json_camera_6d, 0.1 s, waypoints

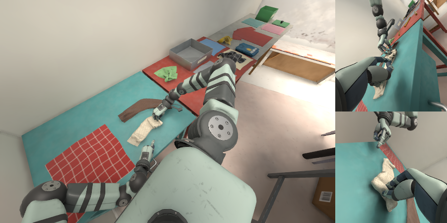R -68 52 744, -24 65 72, -76 33 -55, 3, tips 12 26 106, 18 42 105, 3 43 107, -11 40 103. L -95 222 639, 1 19 98, -7 98 -19, 0, tips 27 -65 80, 25 -93 102, 5 -34 53, -8 -32 49. Base. Head -52 58. Camera 1490, 0 -53 -85
{"right": {"position": [-0.068, 0.052, 0.744], "rotation": [0.598, 0.685, -0.415, -0.764, 0.332, -0.553], "gripper": 0.003, "thumb": [0.012, 0.026, 0.106], "index": [0.018, 0.042, 0.105], "middle": [0.003, 0.043, 0.107], "ring": [-0.011, 0.040, 0.103]}, "left": {"position": [-0.095, 0.222, 0.639], "rotation": [0.998, 0.066, -0.024, -0.070, 0.979, -0.191], "gripper": 0.000, "thumb": [0.027, -0.065, 0.080], "index": [0.025, -0.093, 0.102], "middle": [0.005, -0.034, 0.053], "ring": [-0.008, -0.032, 0.049]}, "base": [0.000, 0.000, 0.000], "head": [-0.907, 1.012]}

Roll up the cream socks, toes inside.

{"right": {"position": [-0.069, 0.049, 0.738], "rotation": [0.606, 0.679, -0.414, -0.781, 0.413, -0.468], "gripper": 0.000, "thumb": [0.014, 0.046, 0.099], "index": [0.017, 0.033, 0.102], "middle": [0.004, 0.036, 0.103], "ring": [-0.011, 0.038, 0.102]}, "left": {"position": [-0.095, 0.221, 0.638], "rotation": [0.998, 0.064, -0.024, -0.068, 0.979, -0.190], "gripper": 0.001, "thumb": [0.028, -0.066, 0.080], "index": [0.024, -0.092, 0.103], "middle": [0.005, -0.034, 0.053], "ring": [-0.008, -0.032, 0.049]}, "base": [0.000, 0.000, 0.000], "head": [-0.906, 1.012]}
